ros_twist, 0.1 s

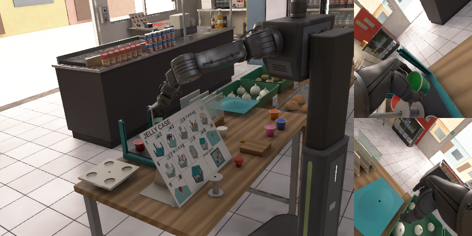R 574 -255 296, 0 0 -100, 91 43 0, 43, tips 13 1 104, 13 77 105, 5 36 62, -8 34 55, -18 33 50. L 518 415 135, 0 -1 -100, -95 -31 1, 29, tips 13 -10 104, 12 -65 105, 5 -38 53, -8 -35 47, -18 -35 43. Base. Camera -771 1280 763, 74 -56 -37, -63 -78 -8

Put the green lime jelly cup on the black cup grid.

right_twist: {linear: {x: 0.003, y: 0.003, z: -0.001}, angular: {x: 0.00, y: 0.00, z: 0.00}}
right_gripper: {position: 0.043}
right_thumb: {thumb_x: 0.000, thumb_y: 0.000, thumb_z: 0.000}
right_index: {index_x: 0.000, index_y: 0.000, index_z: 0.000}
right_middle: {middle_x: 0.000, middle_y: 0.000, middle_z: 0.000}
right_ring: {ring_x: 0.000, ring_y: 0.000, ring_z: 0.000}
right_little: {little_x: 0.000, little_y: 0.000, little_z: 0.000}
left_twist: {linear: {x: 0.027, y: 0.075, z: -0.088}, angular: {x: 0.00, y: 0.01, z: 0.26}}
left_gripper: {position: 0.014}
left_thumb: {thumb_x: 0.000, thumb_y: 0.000, thumb_z: 0.000}
left_index: {index_x: 0.000, index_y: 0.000, index_z: 0.000}
left_middle: {middle_x: 0.000, middle_y: 0.000, middle_z: 0.000}
left_ring: {ring_x: 0.000, ring_y: 0.000, ring_z: 0.000}
left_little: {little_x: 0.000, little_y: 0.000, little_z: 0.000}
cmd_vel: {linear: {x: 0.000, y: 0.000}, angular: {z: 0.00}}
